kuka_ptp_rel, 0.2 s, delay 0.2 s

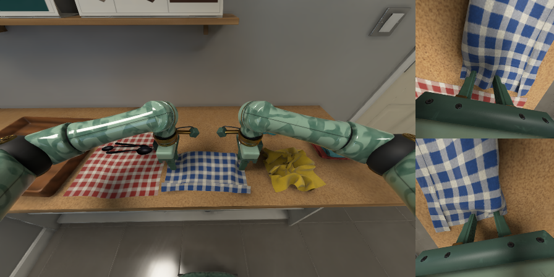R joints 87 33 -81 105 114 -113 19, 489 -123 838, 0 2 -100, 100 -1 0, 36. L joints 86 33 -80 105 115 -116 19, 490 124 838, 0 0 -100, -100 0 0, 36. Torso joints 230. Base. Head 0 46. Camera 195 0 1265, 70 0 -72, 0 -100 0

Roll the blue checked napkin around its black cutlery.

R: PTP_REL {A1 -0.42, A2 -0.04, A3 0.02, A4 -0.25, A5 -0.52, A6 0.24, A7 -0.35}
L: PTP_REL {A1 -0.38, A2 -0.05, A3 -0.04, A4 -0.05, A5 -0.50, A6 0.23, A7 -0.14}
